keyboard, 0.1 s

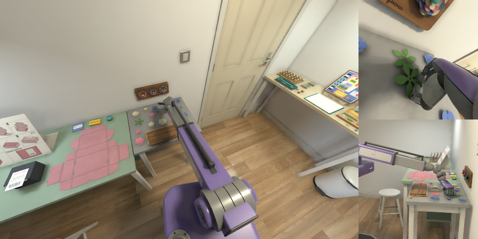R -66 814 790, 0 100 0, 25 0 97, 0, tips 17 33 104, 19 58 104, 6 36 85, -9 31 77, -18 32 69. Base. Camera 816, 0 77 64, 100 0 0

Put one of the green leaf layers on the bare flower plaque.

> a2 r16 s5 q1
